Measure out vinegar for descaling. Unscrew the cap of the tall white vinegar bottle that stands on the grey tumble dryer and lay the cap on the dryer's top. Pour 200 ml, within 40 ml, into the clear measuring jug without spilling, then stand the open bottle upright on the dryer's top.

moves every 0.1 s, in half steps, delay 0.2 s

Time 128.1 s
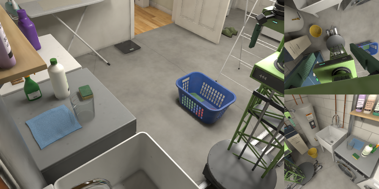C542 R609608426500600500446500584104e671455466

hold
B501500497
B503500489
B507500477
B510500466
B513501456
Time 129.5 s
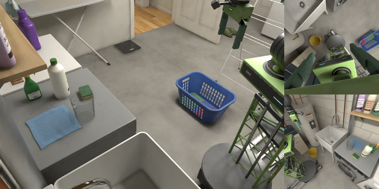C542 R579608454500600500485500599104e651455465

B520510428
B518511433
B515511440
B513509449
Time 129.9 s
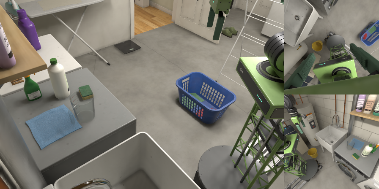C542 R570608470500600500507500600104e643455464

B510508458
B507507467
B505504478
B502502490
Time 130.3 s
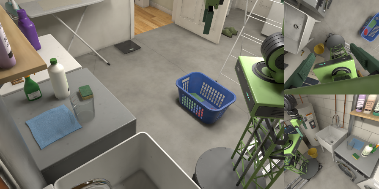C542 R567608479500600500520500598104e638455464

hold
hold
hold
hold
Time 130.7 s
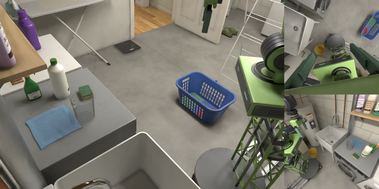C542 R567608480500600500522500598104e638455464

hold
hold
hold
R484504502500508498460
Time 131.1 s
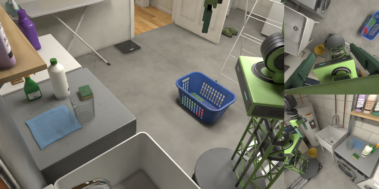C542 R567608480500600500522500598104e638455464

R465510505499516494460
R441518510499526492460
R422522513499536490466
R408526513501546490500
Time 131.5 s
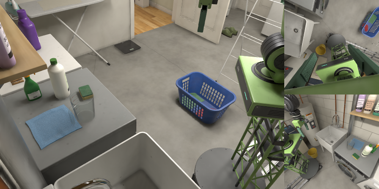C542 R559610482504600499533499594078e627456467

R396530516503550490500
R392530518503550490500
R394528516503550490500
R394530516505552492500
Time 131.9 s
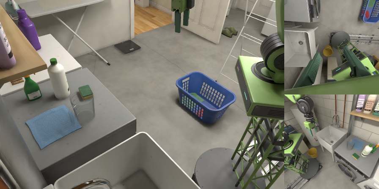C542 R538616485512599498564494576058e600462472

R392530518507552495500
R392530518509550495500
R392530518508550497500
R390530515508552499500
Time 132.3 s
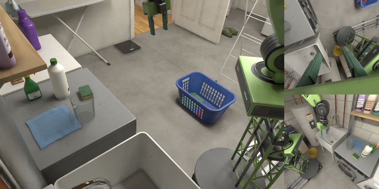C542 R514623489517599497588486546058e576471476

R390530515508552499500
R390530517508550499500
R390530517510550499500
R390530517510548499500
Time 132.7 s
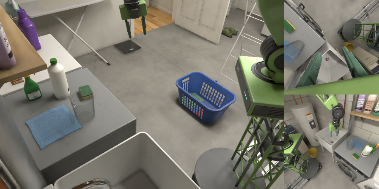C542 R490629492518598496598483507058e556483480

R390530517508548501500
R390530517508546503500
R390528517510546503500
R388528517510546503500
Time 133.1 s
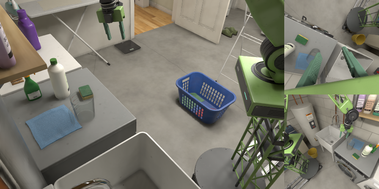C542 R466636496517598497594483470058e539496483

R388530519508544505500
R388530519507544507500
R388528517507544507500
R388528517507544507500
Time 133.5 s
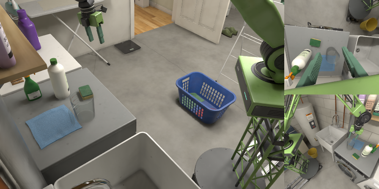C542 R441642500514599497578487439058e523511485

R386530519507546509500
R386530519505546509500
R386530517505546511500
R386532519505546511500
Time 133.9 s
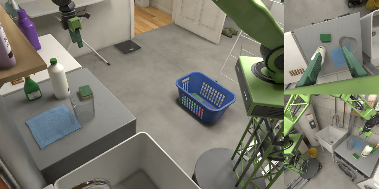C542 R416649504509600498553494416058e509529487

R390532519505546511500
R400536518503544510500
R414536514503540510500
R443532509501532506500
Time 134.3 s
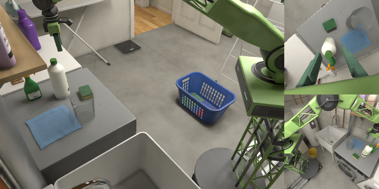C542 R393656508502600499521499402058e497550489

R471530505500522502500
R490518503
R498504502
R500496500500500500500
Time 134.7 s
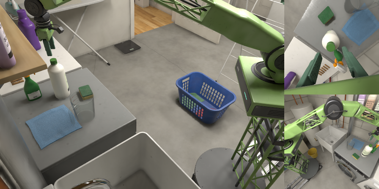C542 R384663509500600500504500400058e492561490

hold
hold
R500510500
R500522500
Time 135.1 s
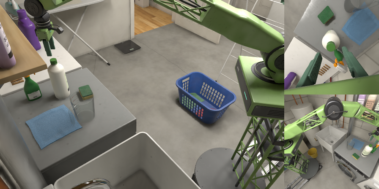C542 R384662509501600500504500400058e492561490

R498540502
R496548502502500502500
R496546502
R498536500
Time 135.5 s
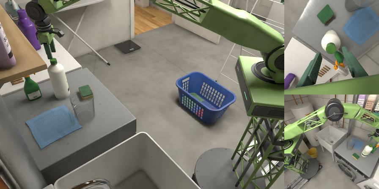C542 R384670509500600500504500400058e490565490

R500526502
R498520502
R500510500
hold
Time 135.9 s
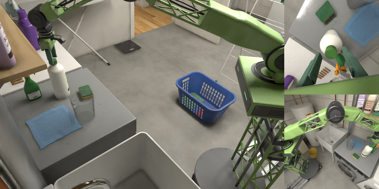C542 R383676509499600500504500400058e489568490

hold
R500500500
R500502500500502500460
R500500500500502500460
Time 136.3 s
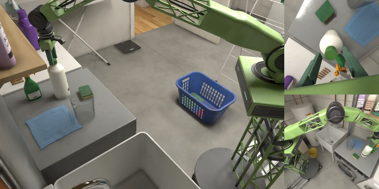C542 R384677509499600500504500400058e489568490

R500500500500500500460
R500500500500500500460
R500500500500500500467
R500502500
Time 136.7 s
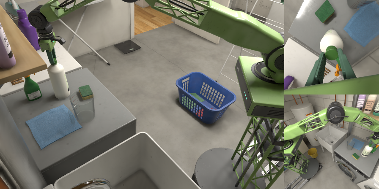C542 R384677509499600500503500400033e489568490

R500508500
R500514500
R500520500
R500526498
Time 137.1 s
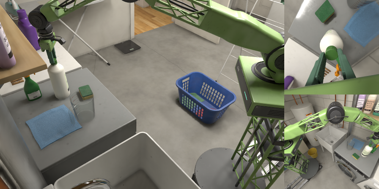C542 R384677510499600500503500400032e489568491

R500532498
R500538498
R500544498
R500546498
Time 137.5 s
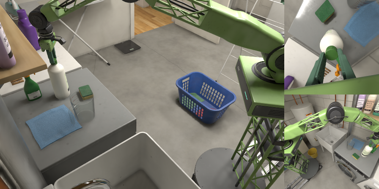C542 R384677510499600500503500400032e489569491

R500550498
hold
R500552498
hold
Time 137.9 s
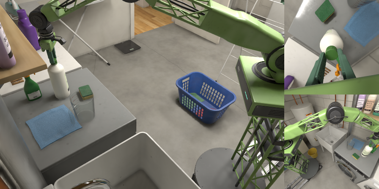C542 R383677510498600500503500400032e488569491

hold
hold
R500552496500498498500
R500554496500492498500
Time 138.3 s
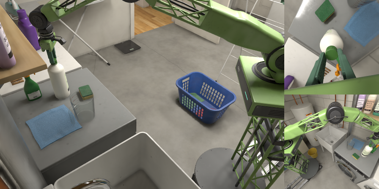C542 R383677510498600500503500400032e489569491

R500554496500484496500
R500552498500474496500
R500554498498466496500
R502554498498460496500
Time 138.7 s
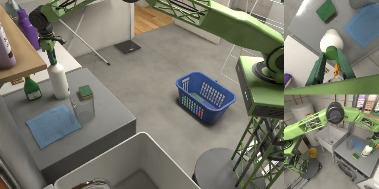C542 R383677510498600501513501401032e488569491

R502554498500454496500
R502554498500448496500
R502554498500444496500
R502552498500442496500
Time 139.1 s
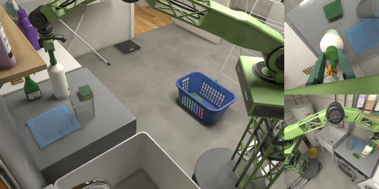C542 R383677510498600500544501410032e488569491

R502552498500446496500
R502552498500466496500
hold
hold
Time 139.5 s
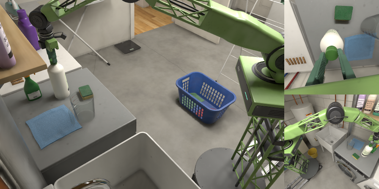C542 R383677510498600500572501431032e488569491

R500524500500474496500
R502538498502448496500
R502538496502432498500
R502534496500422498500
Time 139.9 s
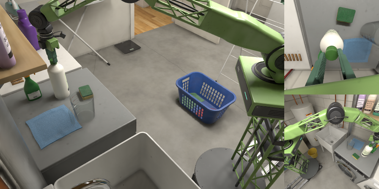C542 R383677510499600500584501446032e488569491

R500532498500418498500
R502532498502416498500
R502532498502416498500
R500532498500416498500
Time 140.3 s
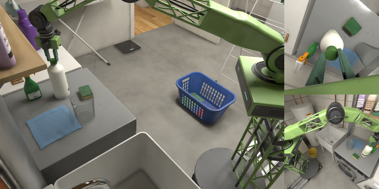C542 R383677509499600500600501503032e489569491

R500532498500416498500
R502532498502416498500
R502532498502416500500
R500532498500416500500
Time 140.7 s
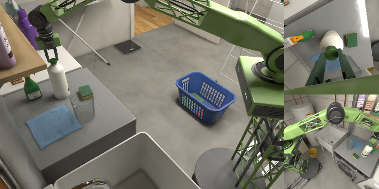C542 R383677509499600500580500561032e488569491

R500532498500416498500
R502532498500416498500
R502532498500416498500
R502532500500416498500
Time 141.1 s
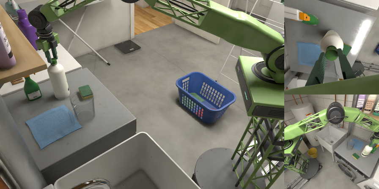C542 R383676509499600500529500596032e488569491

R502532500500416498500
R502532498502416498500
R502532498502416498500
R502532500500416498500
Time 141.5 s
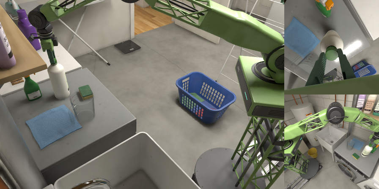C542 R383676509499600500467500594032e488569490

R502532500500418500500
R500532500502418500500
R500532500502416498500
R500532500502416500500
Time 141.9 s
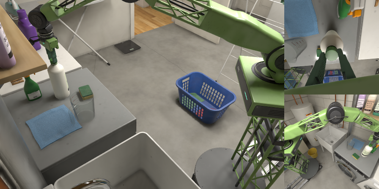C542 R383676509499600500419499558032e488569491

R502532500502416500500
R502532500502416500500
R500532500500416500500
R500532500500416500500
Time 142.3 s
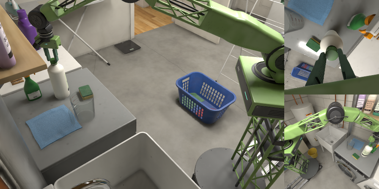C542 R383676509499600500400499499032e489569491

R500532500502416500500
R500532500502416500500
R502532500500416500500
R502532500500418498500
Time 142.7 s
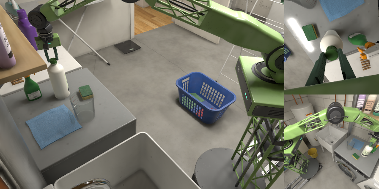C542 R383676509499600501419500441032e488569490

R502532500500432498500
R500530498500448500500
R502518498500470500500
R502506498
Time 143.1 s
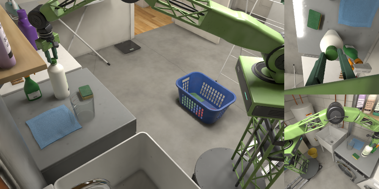C542 R383676509499600500458500409032e489569490

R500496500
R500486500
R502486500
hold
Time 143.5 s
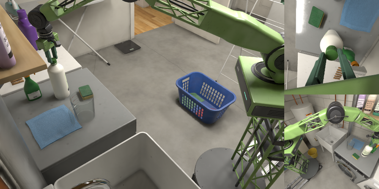C542 R383675509499600500462500407032e489567490

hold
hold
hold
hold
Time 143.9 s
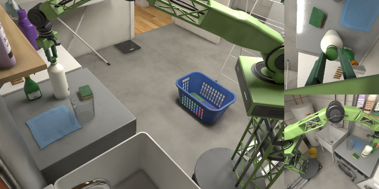C542 R384674509499600500462500407033e489567490

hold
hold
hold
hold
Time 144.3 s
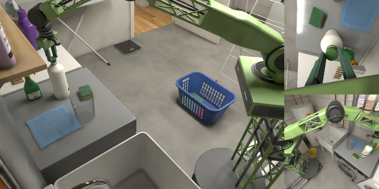C542 R384674509499600500462500407033e489567490

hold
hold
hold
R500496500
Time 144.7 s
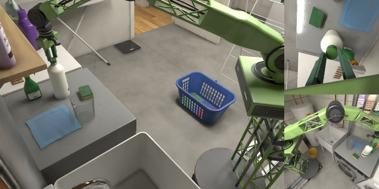C542 R384674509499600500462500407032e489567490

R500490500
R500488500
R500490500
hold
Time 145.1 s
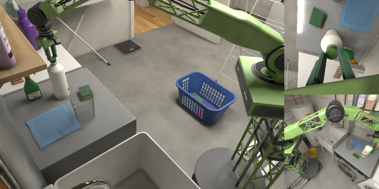C542 R384672509499600500462500407031e490566490

hold
hold
R502488502500508500500
R507476509498520498500
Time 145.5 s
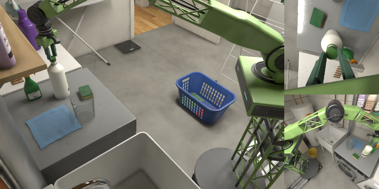C542 R384672509499600500462500407031e490566490

R525474529498534498500
R541484552500546500500
R557494572500556500500
R566506581500562500500
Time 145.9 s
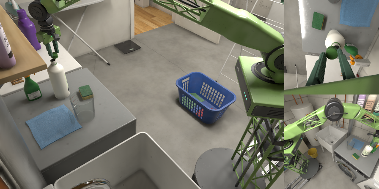C542 R389667516500600500441500419031e493559494

R565530581500564498500
R554552570500562498500
R534584543500552500500
R518606522500544500500
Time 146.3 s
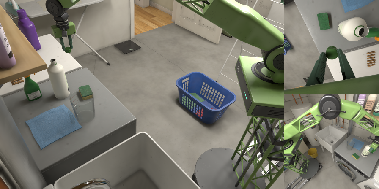C542 R402673532500600500411500455031e499553505

R507614509500538500500
R505614507500536500500
R507614507500536500500
R507614509500536500500
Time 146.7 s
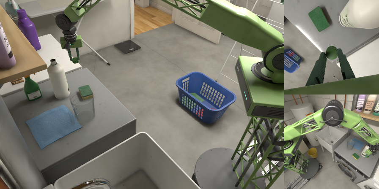C542 R405697536500600499401500485031e494566509

R505612509500534500500
R505606507502528500500
R504590504502518500500
R502570502500508502500
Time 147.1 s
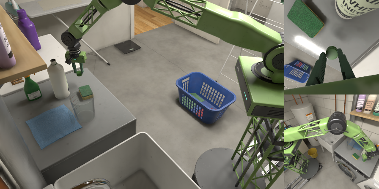C542 R406722537501600500401501510031e489582512

R502546500
R500526500500502500500
R500512500
hold
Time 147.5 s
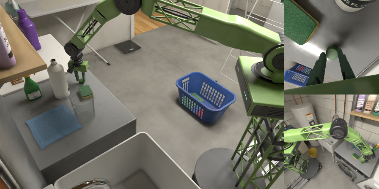C542 R407733537500600500401500514031e487591513

hold
R500500500500498500540
R500496500500500500540
R498480500502506504540
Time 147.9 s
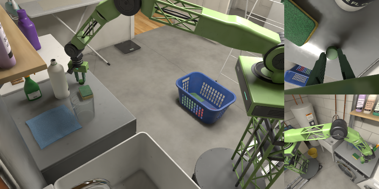C542 R407733537500600499401500514032e487591513

R498462498503516510540
R497444492504530518540
R496436482503542526536
R495438467501550532500
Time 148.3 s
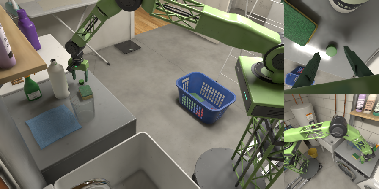C542 R406726537492600502404492527083e489581511

R498448456497554536500
R499458448492556537500
R499460450490552537500
R499472466491534527500
